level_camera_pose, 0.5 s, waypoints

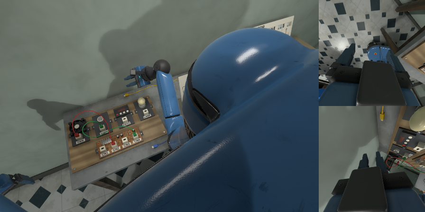R -162 618 544, -77 61 18, 29 60 -75, 25. L -566 707 43, 0 100 0, 66 0 75, 94. Base. Head -49 58. Camera 798, 0 84 54, 100 0 0
R460655386423561518529560425025 L359677261500600500566500575094 B500500500 E500500

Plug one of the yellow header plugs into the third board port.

R458686394418555512503525403025
